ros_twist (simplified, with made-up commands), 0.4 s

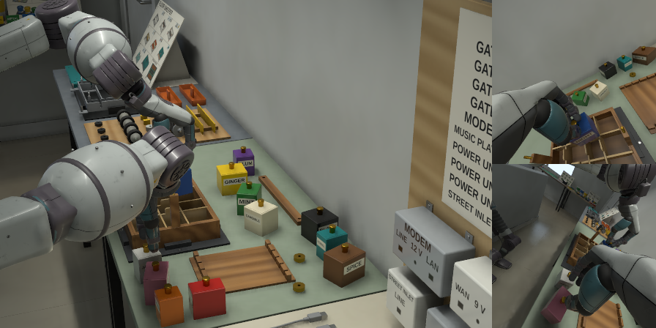R 586 -310 987, 0 0 -100, 7 100 0, 31, tips 22 32 153, 33 84 154, 10 83 155. L 705 -41 1032, 0 0 -100, -98 -19 0, 6, tips 22 -45 153, 34 -72 155, 9 -71 155. Base. Camera 364 -1604 1708, 29 87 -40, 95 -32 -2

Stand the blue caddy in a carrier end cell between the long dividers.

right_twist: {linear: {x: -0.001, y: -0.001, z: 0.000}, angular: {x: 0.00, y: 0.00, z: 0.00}}
right_gripper: {position: 0.032}
right_thumb: {thumb_x: 0.000, thumb_y: 0.000, thumb_z: 0.000}
right_index: {index_x: 0.000, index_y: 0.000, index_z: 0.000}
right_middle: {middle_x: 0.000, middle_y: 0.000, middle_z: 0.000}
left_twist: {linear: {x: -0.061, y: -0.103, z: -0.032}, angular: {x: 0.01, y: -0.01, z: -0.42}}
left_gripper: {position: 0.000}
left_thumb: {thumb_x: 0.000, thumb_y: 0.000, thumb_z: 0.000}
left_index: {index_x: 0.000, index_y: 0.000, index_z: 0.000}
left_middle: {middle_x: 0.000, middle_y: 0.000, middle_z: 0.000}
cmd_vel: {linear: {x: 0.000, y: 0.000}, angular: {z: 0.000}}
